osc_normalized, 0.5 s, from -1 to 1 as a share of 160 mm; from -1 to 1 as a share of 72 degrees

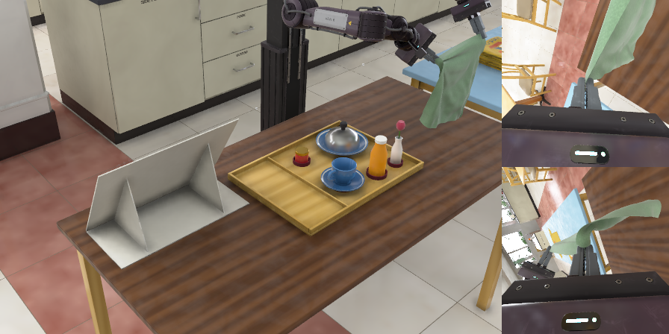R 608 -75 323, 22 78 -59, -27 -53 -80, 2. L 608 185 325, 63 -5 -78, -76 -25 -60, 2. Base. Camera 1528 -1578 1062, -63 54 -56, 65 76 -1

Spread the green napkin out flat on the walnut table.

[0.008, 0.006, -0.011, 0.000, 0.000, 0.000, 1.00, 0.003, 0.001, -0.002, 0.000, 0.000, 0.000, 0.99, 0.000, 0.000, 0.000]
